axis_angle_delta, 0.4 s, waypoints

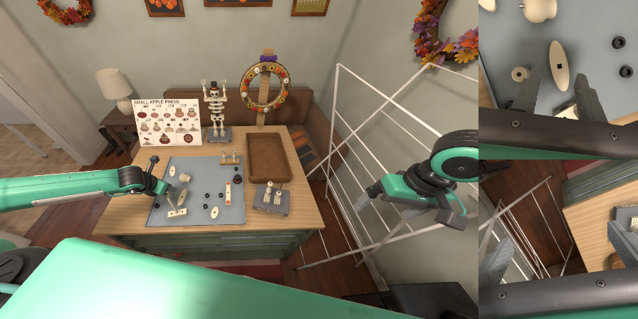R 388 -323 345, 0 0 -100, 0 100 0, 110. L 462 395 138, 46 -12 -88, -26 -97 0, 39. Base. Head 11 47. Camera 132 15 747, 67 13 -73, 19 -98 0

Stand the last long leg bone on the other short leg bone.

right position: 0.0 0.0 0.0
left position: -0.9 6.2 -2.9; rotation: -0.28 0.86 0.43 0.1
base: 0.0 0.0 0.0
head: -0.1 0.0
